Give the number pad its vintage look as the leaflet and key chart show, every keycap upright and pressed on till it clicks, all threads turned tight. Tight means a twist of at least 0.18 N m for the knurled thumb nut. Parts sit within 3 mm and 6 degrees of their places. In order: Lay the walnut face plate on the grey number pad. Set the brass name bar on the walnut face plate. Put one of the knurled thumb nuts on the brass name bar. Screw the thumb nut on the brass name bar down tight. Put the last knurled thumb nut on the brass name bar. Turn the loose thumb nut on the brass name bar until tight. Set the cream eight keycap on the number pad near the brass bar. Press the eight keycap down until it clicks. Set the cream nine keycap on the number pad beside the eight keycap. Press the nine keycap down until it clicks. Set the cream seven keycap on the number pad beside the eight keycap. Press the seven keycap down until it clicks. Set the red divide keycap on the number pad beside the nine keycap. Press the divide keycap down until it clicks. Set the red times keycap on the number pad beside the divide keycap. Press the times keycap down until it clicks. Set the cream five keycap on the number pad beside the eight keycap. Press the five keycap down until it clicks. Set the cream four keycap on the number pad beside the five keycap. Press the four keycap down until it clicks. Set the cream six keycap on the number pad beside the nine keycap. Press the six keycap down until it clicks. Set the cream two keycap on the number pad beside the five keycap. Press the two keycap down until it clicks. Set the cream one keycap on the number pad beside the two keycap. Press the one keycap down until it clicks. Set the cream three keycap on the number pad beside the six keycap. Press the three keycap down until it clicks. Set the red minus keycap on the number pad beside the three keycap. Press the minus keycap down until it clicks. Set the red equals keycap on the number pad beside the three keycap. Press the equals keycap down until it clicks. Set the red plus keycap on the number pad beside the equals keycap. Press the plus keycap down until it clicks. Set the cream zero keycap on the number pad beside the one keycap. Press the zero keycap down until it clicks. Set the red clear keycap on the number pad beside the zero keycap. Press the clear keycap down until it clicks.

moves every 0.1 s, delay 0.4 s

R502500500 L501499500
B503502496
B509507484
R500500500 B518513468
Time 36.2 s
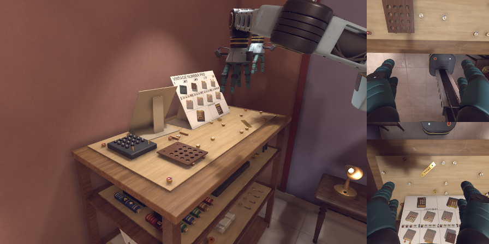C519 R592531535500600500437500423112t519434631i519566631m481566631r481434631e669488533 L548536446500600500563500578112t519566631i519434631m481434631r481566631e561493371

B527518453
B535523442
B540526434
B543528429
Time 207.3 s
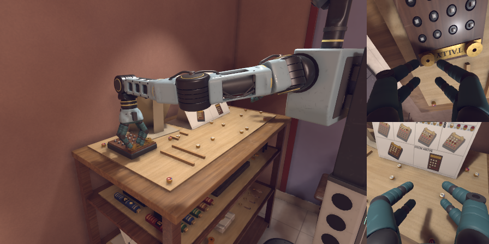C519 R599570556424561525531500595048t519468631i519532631m481532631r481469631e715521532 L454588439508599489578500562028t519522631i519478631m481478631r481521631e508530395

hold
hold
L502499499500501500500t500496500i500505500m500504500r500494500
L502499499500502500500
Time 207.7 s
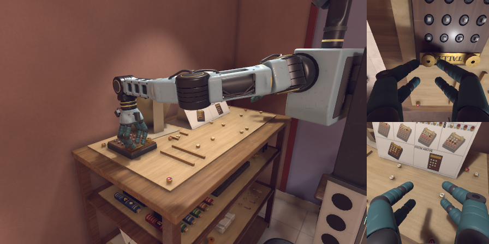C519 R599570556424561525531500595048t519468631i519532631m481532631r481469631e715521532 L455589439510599491563500577028t519522631i519478631m481478631r481521631e508530395

Lt500496500m500504500
L501500499500503500500t500496500i500505500m500504500r500494500
Lt500496500i500505500m500504500r500494500
L501500499500503500500t500496500i500505500m500504500r500494500
L501499499500503500500t500496500i500505500m500504500r500494500
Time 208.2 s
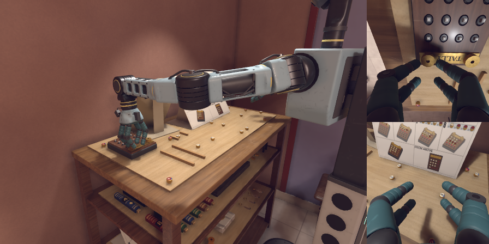C519 R599570556424561525531500595048t519468631i519532631m481532631r481469631e715521532 L455588439511599491564500577023t519520631i519481631m481480631r481518631e508530395

L501499499500504500500t500496500i500505500m500504500r500494500
L500500498500511500500t500495500i500506500m500504500r500494500
L499501498500517500500t500495500i500506499m500504500
L499501498500516500500t499500500i500506499m500504500
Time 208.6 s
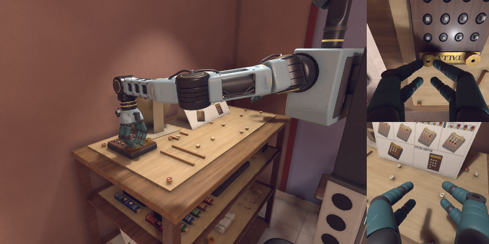C519 R599570556424561525531500595048t519468631i519532631m481532631r481469631e715521532 L455589439510599491566500575014t519516631i519485631m481484631r481512631e508530395

Li500501499m500504500
Lt500500499m500502500
Lt500490496i500514494m500511495r500487493
Lt500481491i500526486m500523486r500475484
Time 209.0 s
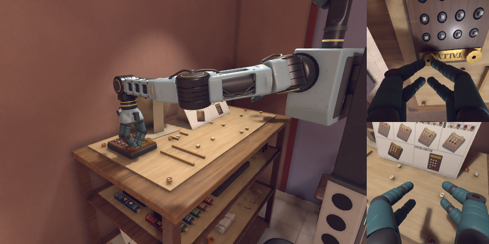C519 R599570556424561525531500595048t519468631i519532631m481532631r481469631e715521532 L454588439509599490573500568008t519512632i519488632m481489631r481506631e508530395

Lt500475487i500535478m500531479r500467476
L500501500500507500500r500469477
L499501499500518500500m500529480
L498501499500523500500
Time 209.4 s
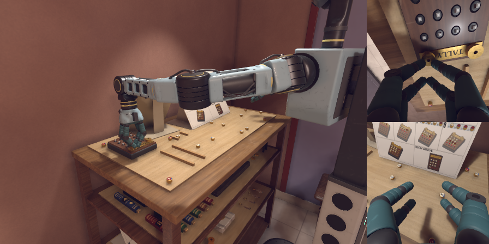C519 R599570556424561525531500595048t519468631i519532631m481532631r481469631e715521532 L454588438508599489579500562008t518513631i519489631m481492631r481504631e508530395

hold
L499501500
hold
hold
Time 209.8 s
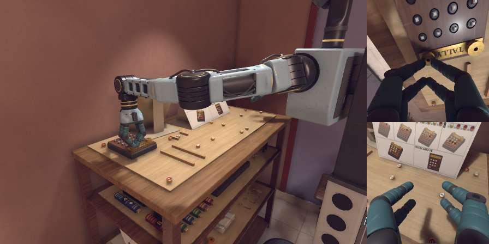C519 R599570556424561525531500595048t519468631i519532631m481532631r481469631e715521532 L454588438507599488584501554008t520512631i519488631m481493630r481502630e508530395

hold
Lt499479489i500531480m500525483r500474481
Lt499493496i500514492m500508494r500493494
Lt499510500i500492499m500487501r500517501
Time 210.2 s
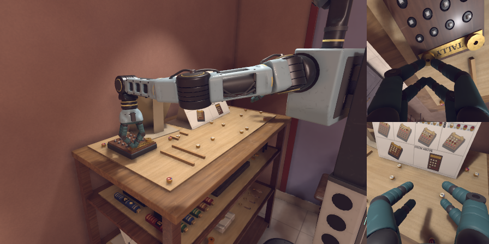C519 R599570556424561525531500595048t519468631i519532631m481532631r481469631e715521532 L453588438506599487590501544008t520512631i519488632m481493630r481502630e508530395

Lt499516500i500483500m500479501r500526501
Lt499519501i500480500m500480502
L502500499500501500500t499512500i500483500
L502499499t499504500i500493500
Lt500499500i500499500
L503492501501498500500
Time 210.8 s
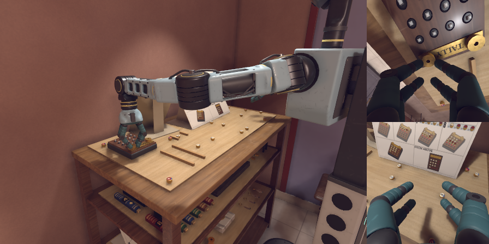C519 R599570556424561525531500595048t519468631i519532631m481532631r481469631e715521532 L453589438506599487590500544025t519522631i519481631m481481630r481518631e508530395

L505481503501494501500i500502500
L516474508502483503500
L530475516502467505500
L544482523504452506500
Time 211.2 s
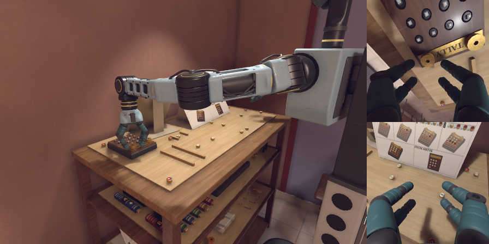C519 R599570556424561525531500595048t519468631i519532631m481532631r481469631e715521532 L453589438506599487590500543043t519529631i519470631m481472631r481528631e508530395

L552490527505442506500
L557497529506438505500
L559501531506436503500
L560503532507436502500
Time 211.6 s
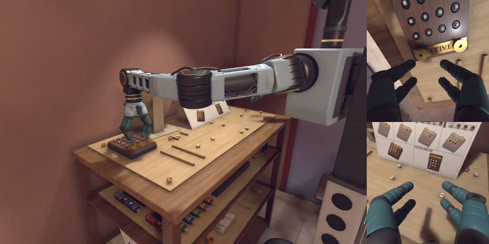C519 R599570556424561525531500595048t519468631i519532631m481532631r481469631e715521532 L457583441505599490582502557041t519528631i519471631m481472631r481528631e509528392

L561504533507436500500
L562505533508436499500
L563505533509436498500
L563505534509436496500
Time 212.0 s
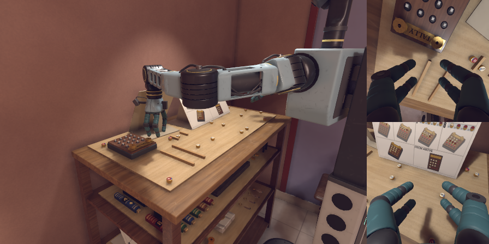C519 R599570556424561525531500595048t519468631i519532631m481532631r481469631e715521532 L477580451501600499520501598041t519528631i519471631m481472631r481529631e511526384

L564505534510436495500
L564505535510436493500
L565506535511437492500e493511523
L564507535511439491500
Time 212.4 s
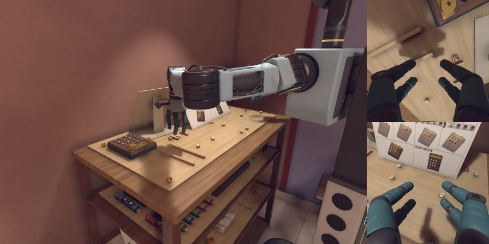C519 R599570556424561525531500595048t519468631i519532631m481532631r481469631e715521532 L494582461499600507459493591041t519528631i519471631m481472631r481529631e512526383

L561511533511442490500
L552515528509451491500
L538519520507464492500
L523518511505478495500
